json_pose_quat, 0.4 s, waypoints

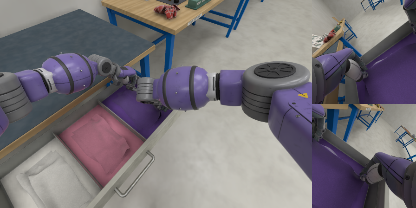R 526 25 751, -7 4 -100, 84 -53 -8, 0, tips 16 43 123, 22 53 127, 3 50 125, -12 47 122. L 645 183 747, 4 1 -100, -81 58 -3, 1, tips 16 -40 123, 21 -55 125, 4 -56 125, -13 -50 122. Base. Head 6 54. Camera 167 7 1278, 58 6 -81, 10 -99 0
{"right": {"position": [0.526, 0.025, 0.751], "rotation": [0.034, -0.876, -0.481, 0.019], "gripper": 0.000, "thumb": [0.016, 0.043, 0.123], "index": [0.022, 0.053, 0.127], "middle": [0.003, 0.050, 0.125], "ring": [-0.012, 0.047, 0.122]}, "left": {"position": [0.645, 0.183, 0.747], "rotation": [0.022, -0.459, 0.888, -0.006], "gripper": 0.001, "thumb": [0.016, -0.040, 0.123], "index": [0.021, -0.055, 0.125], "middle": [0.004, -0.056, 0.125], "ring": [-0.013, -0.050, 0.122]}, "base": [0.000, 0.000, 0.000], "head": [0.101, 0.949]}

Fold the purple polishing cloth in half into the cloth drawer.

{"right": {"position": [0.520, 0.028, 0.769], "rotation": [0.019, -0.876, -0.482, 0.012], "thumb": [0.018, 0.063, 0.114], "index": [0.019, 0.035, 0.119], "middle": [0.004, 0.043, 0.121]}, "left": {"position": [0.641, 0.187, 0.767], "rotation": [0.000, -0.459, 0.889, 0.003], "gripper": 0.000, "thumb": [0.018, -0.062, 0.113], "index": [0.020, -0.041, 0.120], "middle": [0.004, -0.049, 0.122]}, "base": [0.000, 0.000, -0.001]}
